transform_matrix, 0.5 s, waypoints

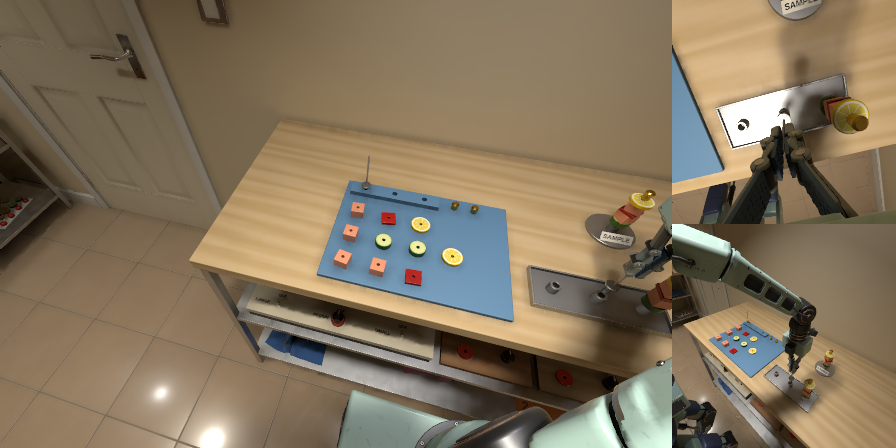R 454 -297 138, 0 0 -100, 3 -100 0, 3. Base. Camera -8 156 659, 60 18 -78, 28 -96 0
matrix: 1.000 0.025 0.004 0.454 0.025 -1.000 0.001 -0.297 0.004 -0.001 -1.000 0.138; gripper: 0.003
base: 0.000 0.000 0.000

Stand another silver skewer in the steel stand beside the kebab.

matrix: 1.000 0.026 0.001 0.451 0.026 -1.000 0.002 -0.297 0.001 -0.001 -1.000 0.116; gripper: 0.000
